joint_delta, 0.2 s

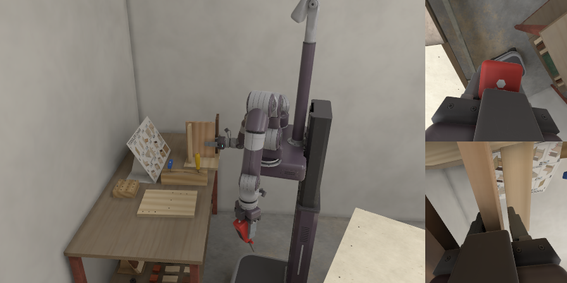R joints 52 99 40 16 -64 -78 -158, 517 -449 893, 99 17 -1, -17 99 -1, 45. L joints 85 12 47 107 1 14 -35, 89 477 1025, 0 1 -100, 77 -64 0, 46. Torso joints 871. Base. Camera -50 1461 1908, 24 -86 -45, -96 -26 0

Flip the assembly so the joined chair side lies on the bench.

R501498501501499500500455 L500498499501501501499490 B500500500
